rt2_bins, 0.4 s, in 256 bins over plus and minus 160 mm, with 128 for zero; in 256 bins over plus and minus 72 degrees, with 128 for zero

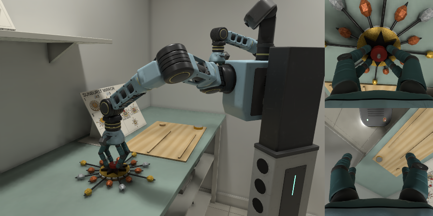R 323 40 334, 0 0 -100, 0 100 0, 112, tips 19 -66 131, 19 66 131, -19 66 131, -19 -66 131. L 128 612 48, 0 0 -100, 61 79 0, 32, tips 18 24 131, 19 -24 131, -19 -24 131, -19 24 131. Base. Camera -693 732 464, 91 -35 -24, -36 -93 1

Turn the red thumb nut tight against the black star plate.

0 128 128 128 128 128 128 0 128 128 128 128 128 128 128 128 128 128 128 128 128 128 128 128 128 219 183 128 128 128 128 128 128 128 128 128 128 128 128 128 128 128
